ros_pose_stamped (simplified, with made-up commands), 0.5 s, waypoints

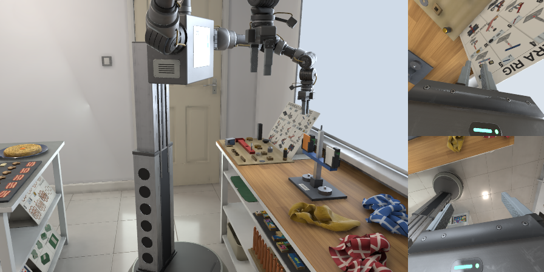R 460 -420 558, 0 0 -100, 48 -88 0, 110. L 567 519 266, 2 0 -100, 42 91 1, 23. Base. Camera 630 -1441 629, -31 92 -26, 95 32 0
right_pose: {position: {x: 0.4598, y: -0.4204, z: 0.5576}, orientation: {x: 0.969, y: 0.247, z: 0.000, w: 0.000}}
right_gripper: {position: 0.1100}
left_pose: {position: {x: 0.5667, y: 0.5192, z: 0.2663}, orientation: {x: 0.215, y: 0.977, z: 0.001, w: 0.008}}
left_gripper: {position: 0.0234}
base: {forward: 0.0000, left: 0.0000, turn_left: 0.000}

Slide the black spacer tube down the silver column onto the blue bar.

right_pose: {position: {x: 0.4598, y: -0.4200, z: 0.5577}, orientation: {x: 0.969, y: 0.247, z: 0.000, w: 0.001}}
left_pose: {position: {x: 0.4871, y: 0.5924, z: 0.2432}, orientation: {x: 0.501, y: 0.866, z: 0.001, w: 0.005}}
left_gripper: {position: 0.0264}
base: {forward: 0.0001, left: 0.0000, turn_left: 0.000}
